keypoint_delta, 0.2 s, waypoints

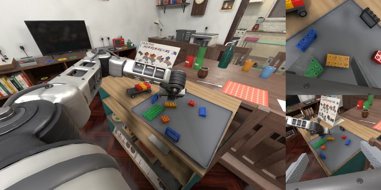R 309 50 24, -17 38 91, 98 -4 21, 110. L 143 344 464, 9 79 61, 99 0 -15, 77. Base. Head 46 36. Camera 430, 0 59 81, 100 0 0

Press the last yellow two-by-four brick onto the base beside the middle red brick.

R500500500 L525513492490500509488500495 B500500500
